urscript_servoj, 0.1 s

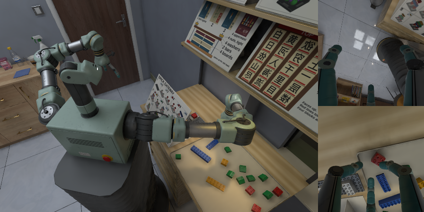R joints 53 86 -71 88 -117 86 -17, 361 -598 62, 0 0 -100, -99 10 0, 46, tips 0 -31 147, 27 16 146, -27 15 146. L joints 112 37 -93 99 -112 120 -69, 482 180 337, 0 0 -100, 0 -100 0, 142, tips 0 82 147, 71 -41 147, -71 -41 147. Torso joints 368. Base. Camera -359 -390 944, 69 20 -70, 20 -98 -8
servoj([0.9258, 1.4930, -1.2324, 1.5369, -2.0405, 1.4959, -0.2890]) # right
rq_move(173) # right
set_thumb([0.000, -0.031, 0.147]) # right
set_index([0.027, 0.016, 0.146]) # right
set_middle([-0.027, 0.015, 0.146]) # right
servoj([1.9610, 0.6462, -1.6236, 1.7251, -1.9536, 2.1022, -1.1966]) # left
rq_move(0) # left
set_thumb([0.000, 0.082, 0.147]) # left
set_index([0.071, -0.041, 0.147]) # left
set_middle([-0.071, -0.041, 0.147]) # left
set_torso([0.368])
set_base([0.000, 0.000, 0.0000])

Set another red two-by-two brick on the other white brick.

servoj([0.8859, 1.5035, -1.2460, 1.4779, -1.9867, 1.4283, -0.2842]) # right
set_thumb([0.000, -0.030, 0.147]) # right
set_index([0.027, 0.015, 0.147]) # right
servoj([1.9605, 0.6457, -1.6244, 1.7234, -1.9540, 2.1020, -1.1977]) # left
set_base([0.000, 0.000, 0.0001])
